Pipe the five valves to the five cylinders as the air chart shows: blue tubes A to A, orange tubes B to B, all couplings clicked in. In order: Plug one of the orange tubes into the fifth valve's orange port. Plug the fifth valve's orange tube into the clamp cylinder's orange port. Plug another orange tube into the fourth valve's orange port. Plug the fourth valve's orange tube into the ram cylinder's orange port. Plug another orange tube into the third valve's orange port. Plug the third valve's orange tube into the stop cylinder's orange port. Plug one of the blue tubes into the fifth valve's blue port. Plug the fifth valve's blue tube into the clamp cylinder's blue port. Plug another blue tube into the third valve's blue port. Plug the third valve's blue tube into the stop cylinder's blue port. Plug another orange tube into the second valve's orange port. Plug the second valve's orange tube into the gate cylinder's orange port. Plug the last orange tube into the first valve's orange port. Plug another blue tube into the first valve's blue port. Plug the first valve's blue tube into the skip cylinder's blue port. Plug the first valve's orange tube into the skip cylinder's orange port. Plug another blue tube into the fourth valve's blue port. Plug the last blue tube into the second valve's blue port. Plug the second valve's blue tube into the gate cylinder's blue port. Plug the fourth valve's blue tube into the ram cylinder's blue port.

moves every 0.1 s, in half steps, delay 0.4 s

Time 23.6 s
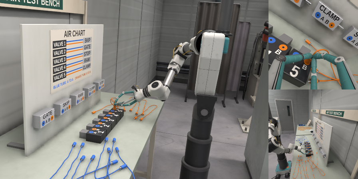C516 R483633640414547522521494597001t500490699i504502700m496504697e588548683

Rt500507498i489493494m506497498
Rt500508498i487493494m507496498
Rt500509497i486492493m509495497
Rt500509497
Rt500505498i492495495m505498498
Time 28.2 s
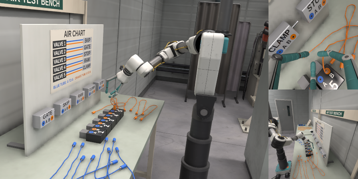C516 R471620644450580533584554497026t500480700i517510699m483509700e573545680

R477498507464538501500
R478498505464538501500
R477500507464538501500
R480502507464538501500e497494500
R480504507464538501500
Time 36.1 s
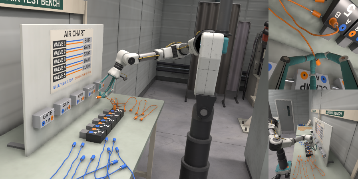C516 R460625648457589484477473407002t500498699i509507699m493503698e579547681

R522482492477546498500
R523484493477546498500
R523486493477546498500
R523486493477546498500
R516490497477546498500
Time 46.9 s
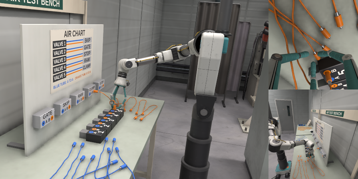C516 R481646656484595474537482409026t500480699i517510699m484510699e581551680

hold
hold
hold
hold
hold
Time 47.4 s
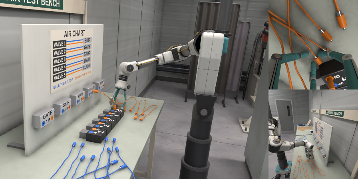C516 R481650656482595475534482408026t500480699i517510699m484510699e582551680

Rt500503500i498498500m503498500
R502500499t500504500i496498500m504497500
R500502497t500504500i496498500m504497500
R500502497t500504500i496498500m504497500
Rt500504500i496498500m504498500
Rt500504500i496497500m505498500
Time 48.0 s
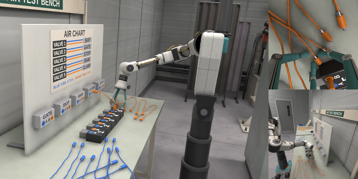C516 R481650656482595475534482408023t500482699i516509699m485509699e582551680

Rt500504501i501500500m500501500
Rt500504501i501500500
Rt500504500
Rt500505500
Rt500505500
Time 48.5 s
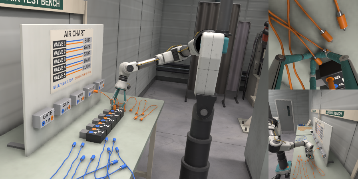C516 R481651656482595475534482408012t500489699i512507700m489505700e582551680

Rt500505500
R502494496t500506500
R502490496t500502499i500499500m502499499
R502478496t500509496i490494497m511494496
R502466496t500516493i480488492m520488492
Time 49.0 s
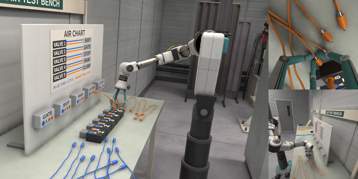C516 R481651656482595475534482408009t500495700i512507699m488507700e581551680

R502448496t500515494i481489492m517490493
R502432496t500510496i487492495m509495497
R500418497t500506498i493494497m504499499
R502416499
R500436497
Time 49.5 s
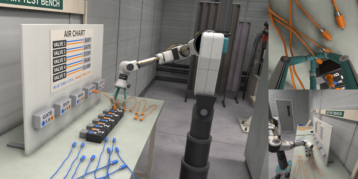C516 R481648656482595475534482408000t500499699i510507699m495502697e582551681

hold
hold
R503494497
hold
hold
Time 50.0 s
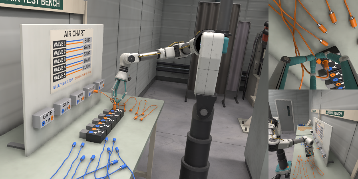C516 R481634656482595475534483408000t500499699i510507699m494503698e584546682

hold
hold
hold
R508480501505494503500
R514464504514486507500
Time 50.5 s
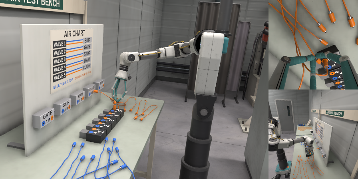C516 R481633656482595475534482408000t500500699i510507699m494503698e584545683

R520448504522478510500
R523442502527472514500
R525442495531468515500
R525444489533466517500
R527446479533464517500
R527450469533464517500
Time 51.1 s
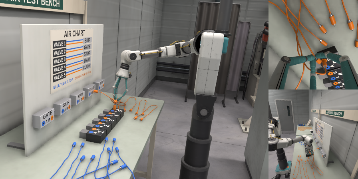C516 R483630657481596479540488409000t500500699i510507699m494503698e587543683

R523456459533466517500
R518462450533466517500
R514468443533466517500
R511474438533464517500
R506480437534464518500
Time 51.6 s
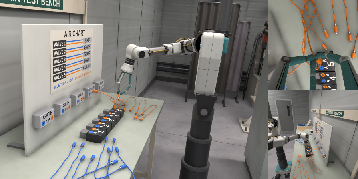C516 R487619656473596495559512420000t500500699i510507699m494503698e594539685

R504484436534466518500
R501486436534466518500
R500486435533466517500
R497488434533466517500
R492490436533466517500
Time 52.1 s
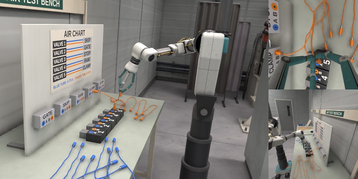C516 R489613647462592508573536441000t500500699i510507699m494503698e596539685

R489492438533466517500e477528491
R488492439533466517500
R485492442534466518500
R482494442534464518500
R479500444534464518500
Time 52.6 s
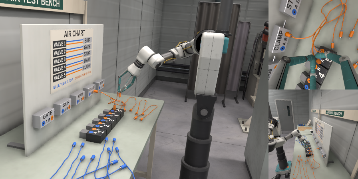C516 R487611636448584518578555469000t500500699i510507699m494503698e592545684

R476506447534464518500
R475518453533466517500
R478528459533466517500
R483540467529470515500
R488550476524474513500
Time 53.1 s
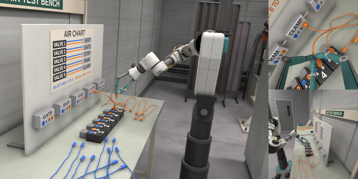C516 R483609625434572522574567502000t500500699i510507699m494503698e585552681

R493552485516482510500
R498550491
R499534493
hold
hold
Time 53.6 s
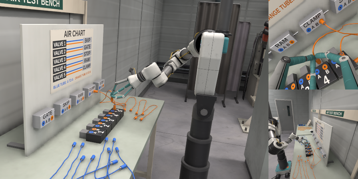C516 R478614618423560520563571531000t500500699i510507699m494503698e583560678

hold
hold
hold
hold
R502508499501500502500
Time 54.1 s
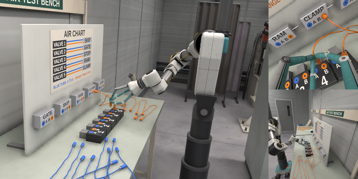C516 R477621617420558519560571536000t500500699i510507699m494503698e583562676

R503520497503500503500
R503530497504500505500
R503534497504500505500
R503534497505500503500
R503530497505500503500
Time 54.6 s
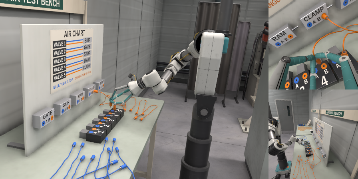C516 R477621617420557519560571536000t500500699i510507699m494503698e583562676

R503526497
R502520499
R502516499
R500514497
hold
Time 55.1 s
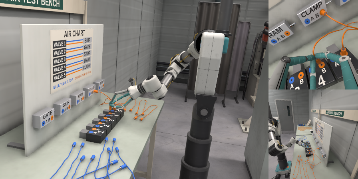C516 R477627617419555520558572538000t500500699i510507699m494503698e584566675

Ri492494497
hold
hold
R503510497
R506516498
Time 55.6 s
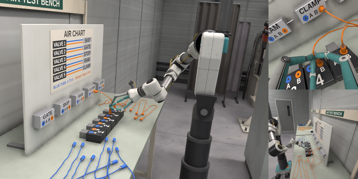C516 R477631617419554521558572539000t500500699i510507699m494503698e584568674

R507522496
R507524496
R506522498
hold
hold
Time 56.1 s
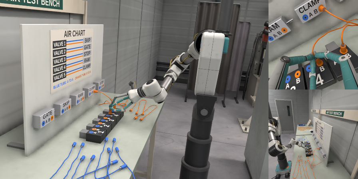C516 R477632617418554521557572539001t500498699i510505699m493503698e584568674

hold
hold
R503504500
R503496500
R503492500
R501488502
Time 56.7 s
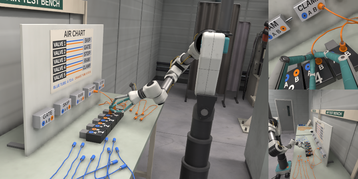C516 R478633617418553521557572539002t500496700i511504699m493502698e584569673

hold
hold
Rm506498498
hold
hold
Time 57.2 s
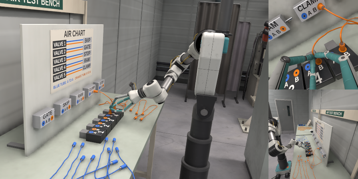C516 R478633617419554521558572539000t500498699i510505699m494502698e584568674

hold
Rt500505498i494495498m505499499
Rt500495499i499498499m498502500
Rt500485500i505502500m492506501
Rt500482500i507503500m489507501
Rt500484501i508504500m491506501
Rt500494501i504502501
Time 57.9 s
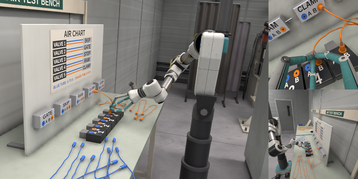C516 R478632618419554521558572539000t500499699i509507699m494502698e584568674

hold
Rt500501500
hold
hold
R505494496
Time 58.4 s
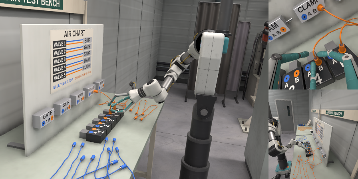C516 R478632618419554521558572539027t500480700i517510700m483510699e584568674

R512484495
R519476497
R523472502
R524472506497504500500e516474515
R522472510490510495500
R520472514484516490500
R517472517476524484500
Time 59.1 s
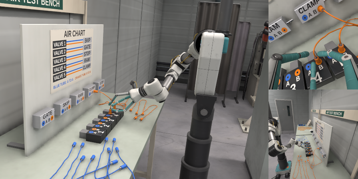C516 R479630618419554521558572539027t500481699i517510700m483510699e585567674

R515472521470528481500
R514476522466532479500
R512478526466532479500
R511480528466532479500
R510482531466532479500
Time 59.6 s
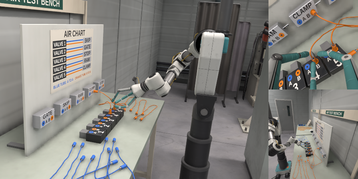C516 R484626621424561523565571527027t500481699i517510700m483510699e587563677

R509484532465532477500
R509486532465532477500
R507486533465532477500
R506488535466532479500
R506490535466532479500
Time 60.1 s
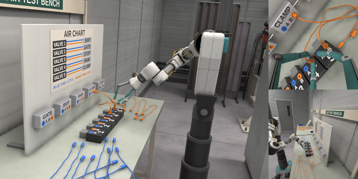C516 R486623626438576521577564496027t500481699i517510700m483510699e588557680

R506492537466532479500
R504494536465532477500
R503494537465532477500
R503496537465532477500
R503498537465532477500
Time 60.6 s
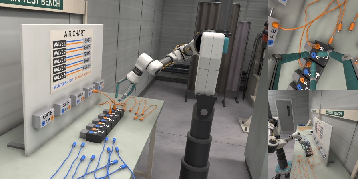C516 R489622633454588514581547465027t500481699i517510700m483510699e589549682

R503500537466532479500
R503502537466532479500
R503504537466532479500
R503504537466532479500
R503508537465532477500
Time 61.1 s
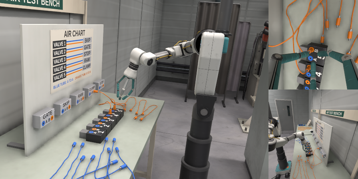C516 R490623640470595500576524439027t500481699i517510700m483510699e591543684

R503510537465532477500
R501514536466532479500
R502518533466532479500
R502522530466532479500
R502526524469530479500
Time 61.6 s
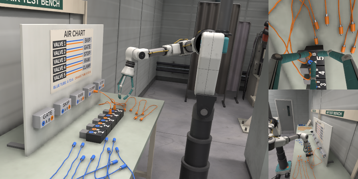C516 R491624647482597482562497422027t500481699i517510700m483510699e592541685

R501528520472526482500
R500524513478520487500
R502516506
hold
hold
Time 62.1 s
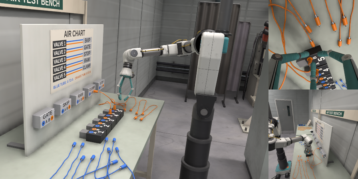C516 R492629652491593463542470414027t500481699i517510700m483510699e589542684

hold
R502516499
R500536500
R500554500
R500562500
R500562500
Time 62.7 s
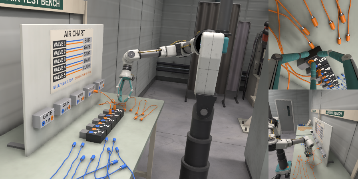C516 R492631653492590457534462414027t500481699i517510700m483510699e588544683

R500560497e485520492
R502552499
R502542496
R500526497
hold
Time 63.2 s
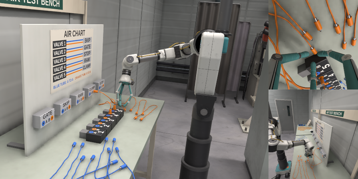C516 R492641653492590457534462414027t500481699i517510700m483510699e586548682

hold
R503498497
hold
hold
R502500499t500502500i497498499m502499500
